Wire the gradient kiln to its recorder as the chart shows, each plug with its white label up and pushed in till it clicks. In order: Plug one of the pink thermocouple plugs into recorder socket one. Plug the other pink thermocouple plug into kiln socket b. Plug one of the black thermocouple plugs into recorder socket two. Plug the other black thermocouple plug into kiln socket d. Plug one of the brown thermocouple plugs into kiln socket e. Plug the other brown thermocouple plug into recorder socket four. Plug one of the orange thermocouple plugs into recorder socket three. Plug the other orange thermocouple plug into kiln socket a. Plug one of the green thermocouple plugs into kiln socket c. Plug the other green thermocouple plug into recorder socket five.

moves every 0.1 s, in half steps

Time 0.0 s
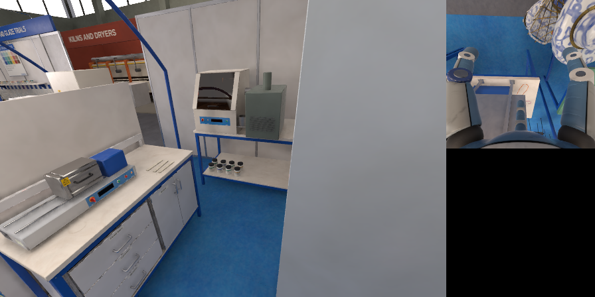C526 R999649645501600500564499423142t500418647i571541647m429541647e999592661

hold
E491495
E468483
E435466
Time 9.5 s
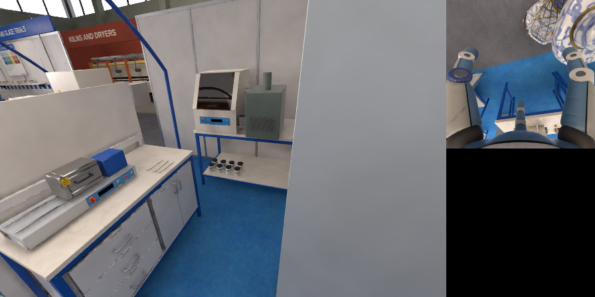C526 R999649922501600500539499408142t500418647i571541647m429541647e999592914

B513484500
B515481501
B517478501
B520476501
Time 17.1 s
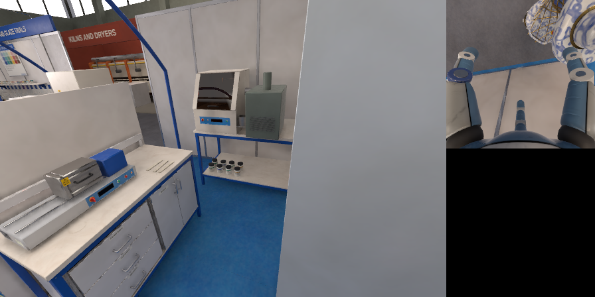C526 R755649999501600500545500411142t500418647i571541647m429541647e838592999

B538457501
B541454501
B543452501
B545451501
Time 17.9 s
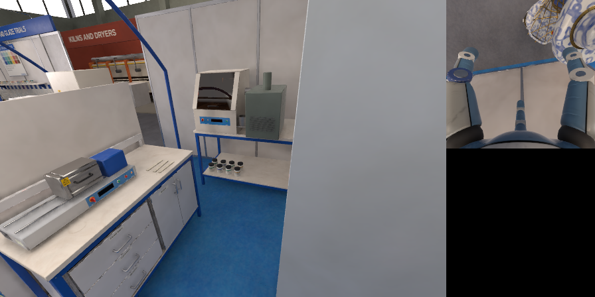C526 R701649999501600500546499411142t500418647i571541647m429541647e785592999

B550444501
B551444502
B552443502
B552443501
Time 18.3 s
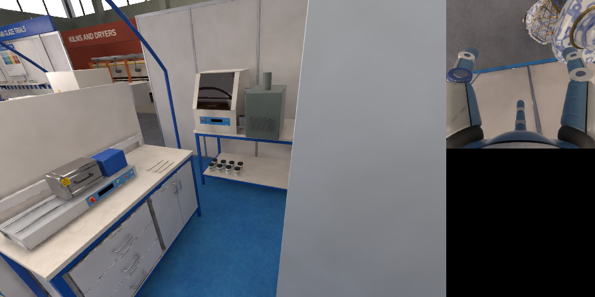C526 R671649999501600500546499411142t500418647i571541647m429541647e755592999

B551444501
B550445501
B549445501
B548446501
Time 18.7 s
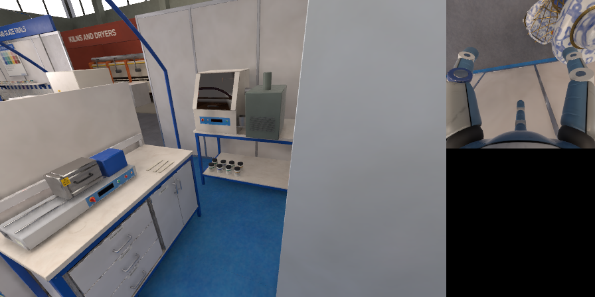C526 R641649999501600500547499412142t500418647i571541647m429541647e725592999

B547448501
B546450501
B544452501
B542454501
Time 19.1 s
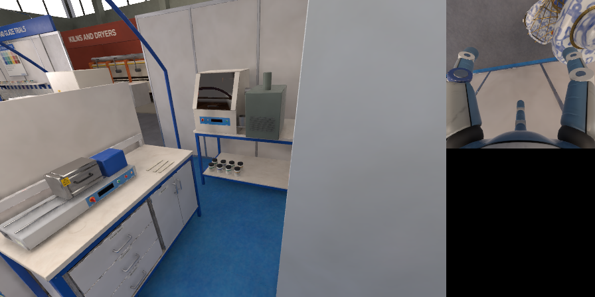C526 R617649999501600500547499412142t500418647i571541647m429541647e698592999

B539457501
B536460501
B534463501
B531466501
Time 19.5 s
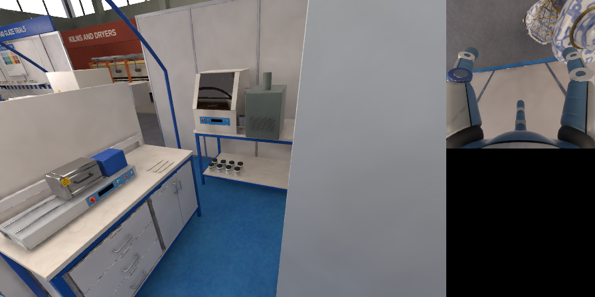C526 R593649999501600500547499412142t500418647i571541647m429541647e676592999

B528469501
B525472501
B522476501
B518480500
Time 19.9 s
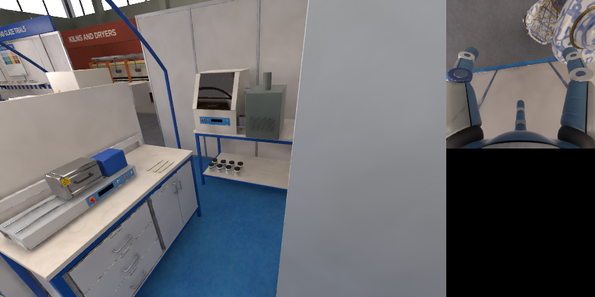C526 R578649999501600500547499412142t500418647i571541647m429541647e660592999

B514484500
B511488500
B508492500
B504496500
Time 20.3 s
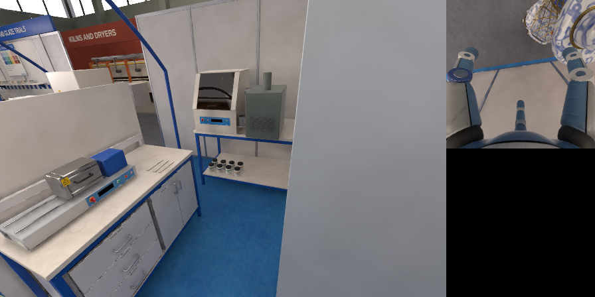C526 R572649999501600500547499412142t500418647i571541647m429541647e653592999

B502498500
B503496500
B507492500
B511488501
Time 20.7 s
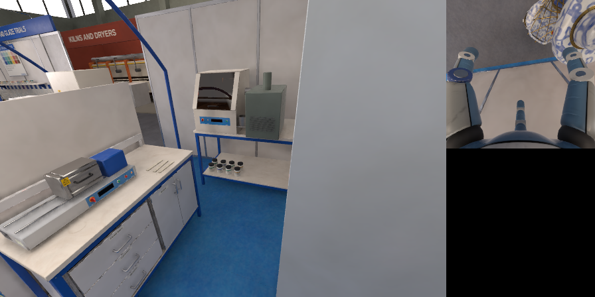C526 R570649999501600500547499412142t500418647i571541647m429541647e651592999

B514485501
B518481500
B522477500
B525474500
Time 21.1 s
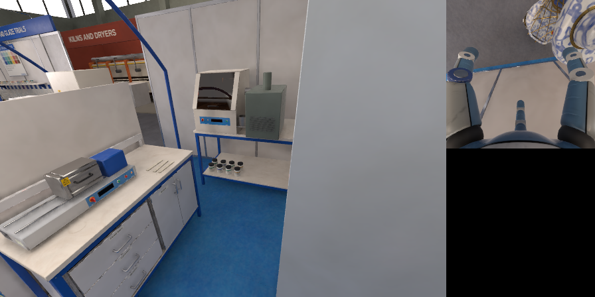C526 R558649999501600500548499412142t500418647i571541647m429541647e640592999

B528470500
B531467501
B534464501
B537461501
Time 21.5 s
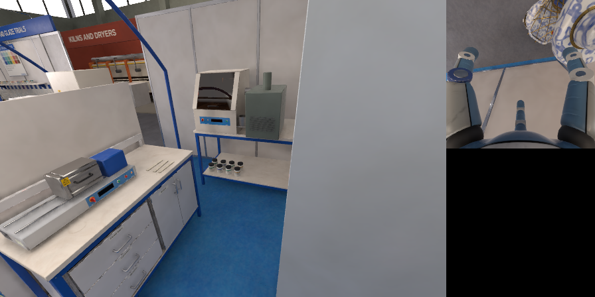C526 R540649999501600500548500412142t500418647i571541647m429541647e623592999

B540457500
B542455500
B544453501
B546451501
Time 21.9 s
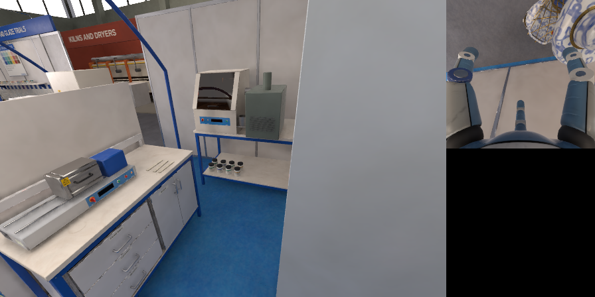C526 R514649999501600500548500412142t500418647i571541647m429541647e598592999

B548449501
B549448501
B550446501
B551445501
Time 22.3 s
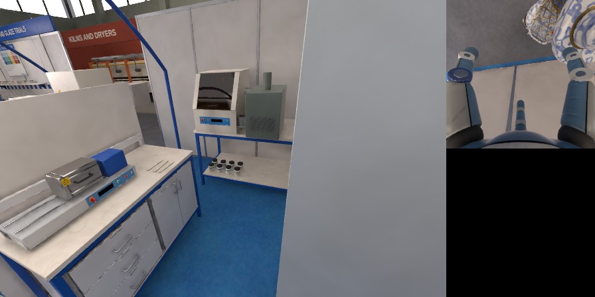C526 R485649999501600500548500412142t500418647i571541647m429541647e569592999

B552445501
B552445500
B553444500
B552444501
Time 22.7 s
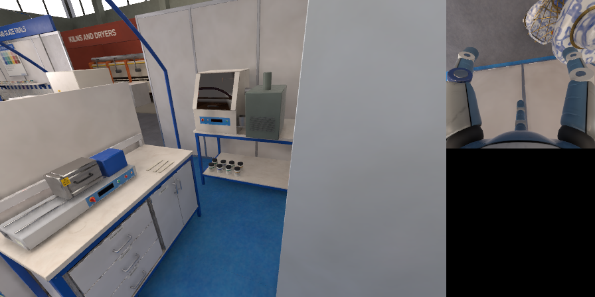C526 R454649999501600500548499412142t500418647i571541647m429541647e538592999

B552444501
B551445501
B550447501
B549448501
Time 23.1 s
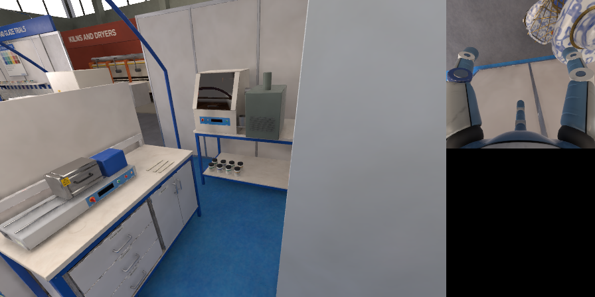C526 R424649999501600500548499413142t500418647i571541647m429541647e508592999

B548449501
B546451501
B544453500
B542455500
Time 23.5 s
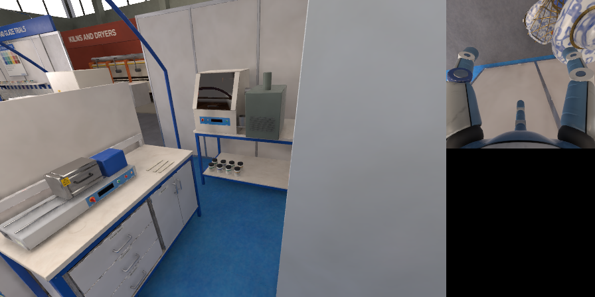C526 R397649999501600500549499413142t500418647i571541647m429541647e480592999

B539458501
B537461501
B534464500
B532466500
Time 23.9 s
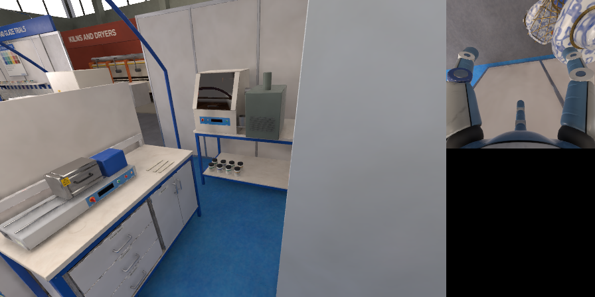C526 R375649999501600500549499413142t500418647i571541647m429541647e458592999

B529469501
B525473501
B521477500
B518481500
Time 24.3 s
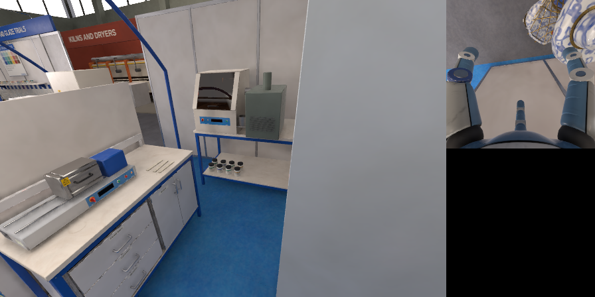C526 R361649999501600500549499413142t500418647i571541647m429541647e443592999

B515485500
B511489500
B507492500
hold
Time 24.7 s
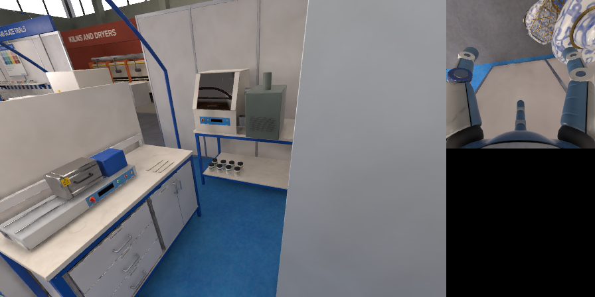C526 R355649999501600500549499413142t500418647i571541647m429541647e436592999

hold
hold
hold
hold
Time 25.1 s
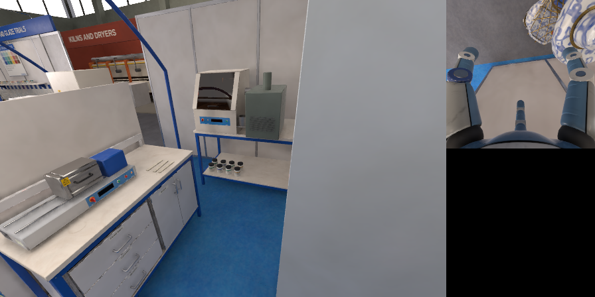C526 R355649999501600500549499413142t500418647i571541647m429541647e436592999

hold
hold
B501499500
B503496500
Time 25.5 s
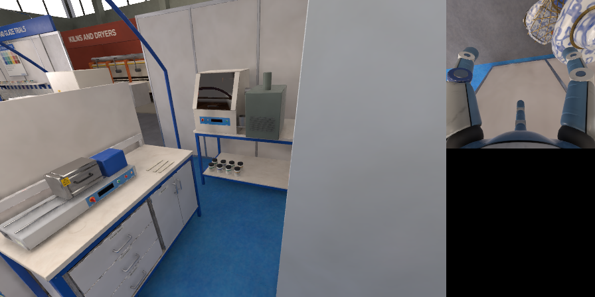C526 R355649999501600500549499413142t500418647i571541647m429541647e436592999

B506493500
B508490500
B511487499
B514484499
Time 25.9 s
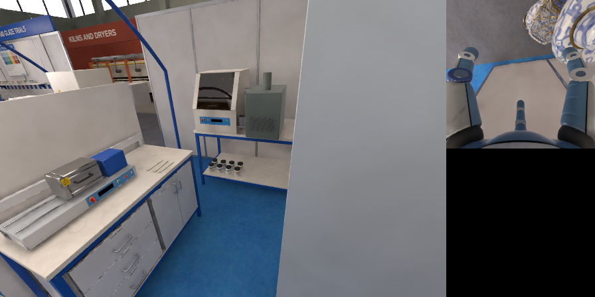C526 R350649999501600500549499413142t500418647i571541647m429541647e431592999

B517481499
B519477500
B521474499
B524471499
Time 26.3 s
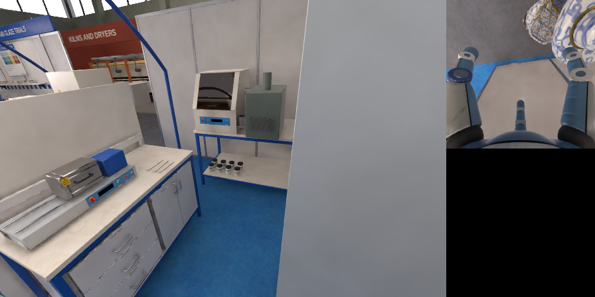C526 R337649999501600500549499413142t500418647i571541647m429541647e419592999

B527468499
B529466499
B531463499
B533460499
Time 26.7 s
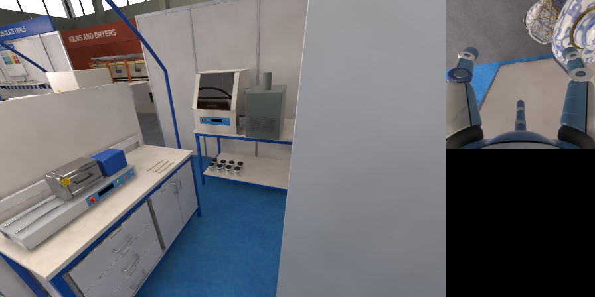C526 R319649999501600500548500412142t500418647i571541647m429541647e402592999

B535458499
B537456498
B539454498
B541451498
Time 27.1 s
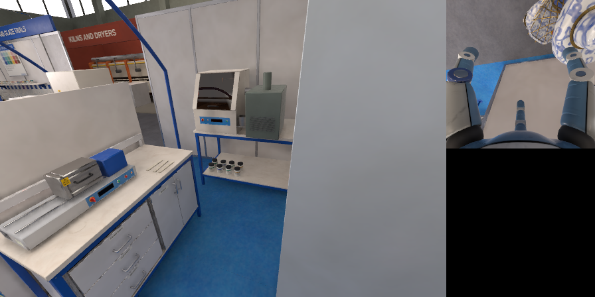C526 R296649999501600500548499412142t500418647i571541647m429541647e379592999

B542449499
B544448499
B545447498
B546445498
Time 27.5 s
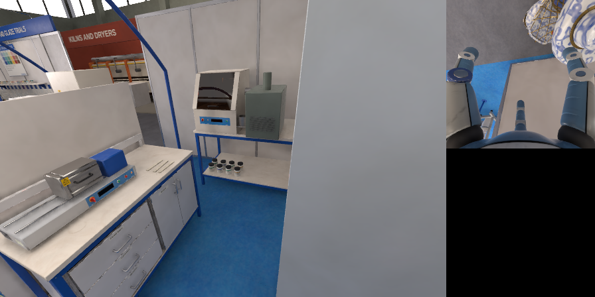C526 R269649999501600500547499412142t500418647i571541647m429541647e353592999

B547444498
B548443498
B548442498
B549441498
